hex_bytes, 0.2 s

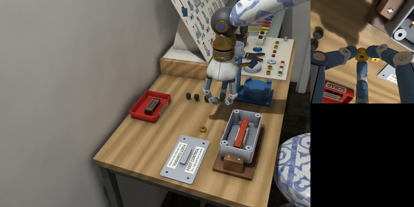R 152 550 750, -1 100 0, -43 0 -90, 17, tips 0 -17 146, 14 8 146, -14 8 146. Base. Camera 638, -6 59 81, 100 10 0

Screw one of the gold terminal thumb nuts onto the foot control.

8F789E77080E80B38BFB5800800800800800800800800800800800800
